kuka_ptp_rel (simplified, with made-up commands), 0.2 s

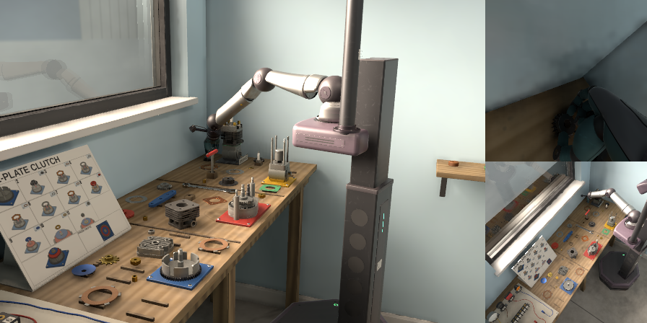R joints 12 87 9 40 121 -30 -102, 781 -157 7, 3 2 -100, 71 -70 1, 17, tips 17 23 106, 17 67 107, 6 44 74, -10 40 65, -21 39 59. Torso joints 813. Base. Camera -674 1647 618, 55 -79 -26, -82 -57 1

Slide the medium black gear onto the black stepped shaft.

GRIP(2.5)
SET_thumb({thumb_x 1.4, thumb_y 9.7, thumb_z -4.4})
SET_index({index_x 2.0, index_y -8.7, index_z -6.0})
SET_middle({middle_x 0.0, middle_y 0.0, middle_z -1.5})
SET_ring({ring_x 0.0, ring_y 0.0, ring_z -1.0})
SET_little({little_x 0.1, little_y 0.0, little_z -1.3})
